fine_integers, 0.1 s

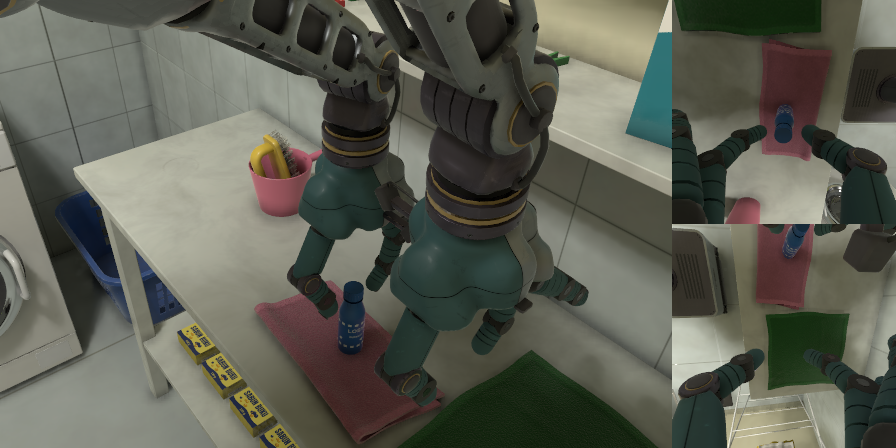R 713 -253 219, 13 5 -99, 99 0 13, 68, tips 0 -49 231, 37 164 207, 0 47 234, -37 164 206. L 759 -20 131, 1 0 -100, -100 0 -1, 60, tips 0 45 231, 37 -159 211, 0 -42 234, -37 -161 210. Camera 321 -528 753, 50 63 -60, 79 -62 1
71328,-25309,21892,21756,21778,2041,6768,0,-4887,23140,3685,16373,20654,0,4711,23423,-3685,16415,20636,75939,-1978,13138,-22132,22213,-109,5962,0,4544,23148,3685,-15932,21103,0,-4248,23435,-3685,-16090,20971

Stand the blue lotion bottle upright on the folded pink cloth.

71309,-25318,21904,21743,21768,2046,6792,0,-4912,23138,3685,16400,20629,0,4718,23415,-3685,16383,20694,75792,-1896,17465,-22111,22266,22,6035,0,4618,23135,3685,-16510,20541,0,-4309,23427,-3685,-16490,20582
